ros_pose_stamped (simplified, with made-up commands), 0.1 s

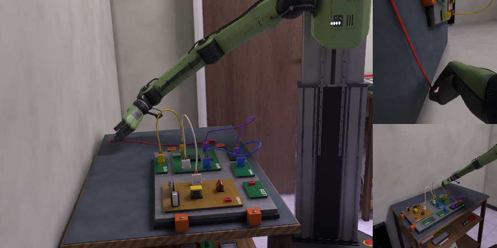R 258 -799 823, 20 -74 -64, 96 26 -1, 1, tips 15 36 124, 16 58 125, 6 45 63, -10 43 55. Base. Camera 1606 -217 1271, -94 -22 -27, -21 98 -5
pose: {position: {x: 0.2582, y: -0.7994, z: 0.8233}, orientation: {x: 0.547, y: 0.720, z: -0.261, w: 0.337}}
gripper: {position: 0.0009}
thumb: {thumb_x: 0.0153, thumb_y: 0.0356, thumb_z: 0.1242}
index: {index_x: 0.0158, index_y: 0.0584, index_z: 0.1254}
middle: {middle_x: 0.0063, middle_y: 0.0448, middle_z: 0.0632}
ring: {ring_x: -0.0099, ring_y: 0.0429, ring_z: 0.0554}
base: {forward: 0.0000, left: 0.0000, turn_left: 0.000}

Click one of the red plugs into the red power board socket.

pose: {position: {x: 0.2583, y: -0.7997, z: 0.8252}, orientation: {x: 0.548, y: 0.720, z: -0.261, w: 0.337}}
gripper: {position: 0.0000}
thumb: {thumb_x: 0.0161, thumb_y: 0.0487, thumb_z: 0.1198}
index: {index_x: 0.0179, index_y: 0.0463, index_z: 0.1214}
ring: {ring_x: -0.0099, ring_y: 0.0429, ring_z: 0.0553}
